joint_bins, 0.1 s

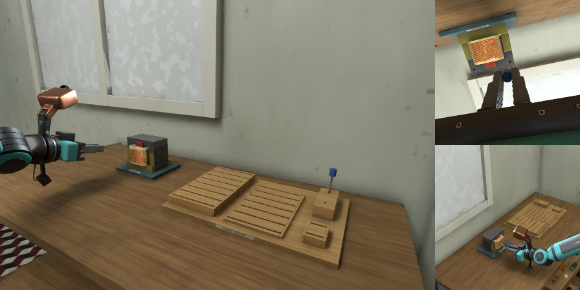R joints -2 -10 135 -129 32 139, 677 -76 106, 90 -39 -21, 40 92 0, 14. Camera -12 -509 324, 96 10 -27, 11 -99 1

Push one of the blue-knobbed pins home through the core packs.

129 130 126 126 128 129 0
